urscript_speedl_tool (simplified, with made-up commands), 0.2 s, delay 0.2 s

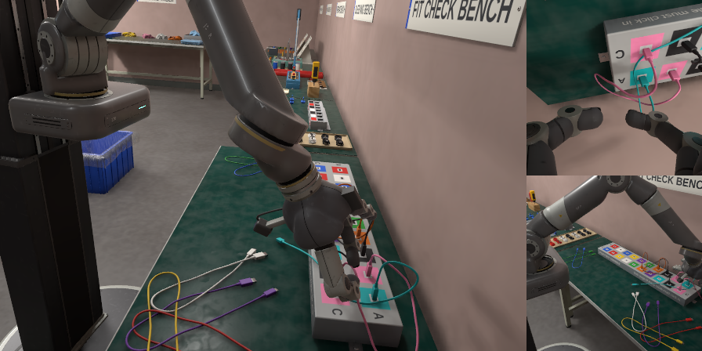R 167 376 506, 55 84 5, 22 -19 96, 27, tips 0 -26 158, 30 125 157, 0 24 160, -30 124 157. Base. Camera 1280, 2 39 92, 100 -6 0

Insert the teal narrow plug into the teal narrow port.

speedl(in_tool([0.096, 0.026, -0.054, 0.28, -0.07, 1.28]), a=5)
rq_move(211)
set_thumb([0.000, 0.000, 0.000])
set_index([0.000, 0.000, 0.000])
set_middle([0.000, 0.000, 0.000])
set_ring([0.000, 0.000, 0.000])
set_base([0.000, 0.000, 0.00])
